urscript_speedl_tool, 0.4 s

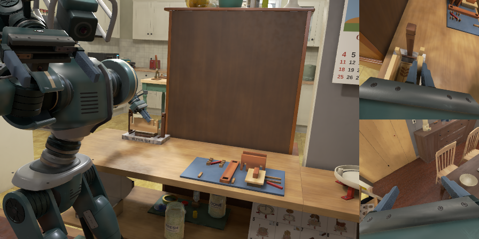R -197 53 521, 63 50 -59, -69 2 -72, 110. L -154 395 1698, 66 72 -23, -32 0 -95, 11. Base. Camera 1324, 1 22 98, 100 -5 0

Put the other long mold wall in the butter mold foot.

speedl(in_tool([0.000, 0.000, 0.000, 0.00, 0.00, 0.00]), a=5) # right
rq_move(0) # right
speedl(in_tool([-0.008, -0.001, 0.007, -0.01, 0.00, 0.01]), a=5) # left
rq_move(254) # left
set_base([0.000, 0.000, 0.000])
